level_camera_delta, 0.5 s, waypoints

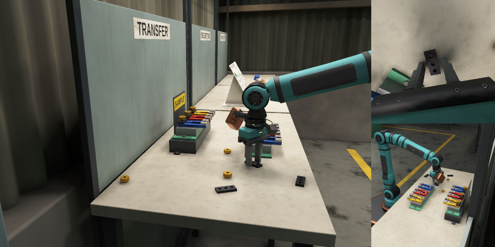R 224 391 943, 0 100 0, -78 0 -62, 38. Base. Camera 406, 0 26 97, 100 2 0

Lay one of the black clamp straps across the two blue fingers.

R500502500500500500462 B500500500
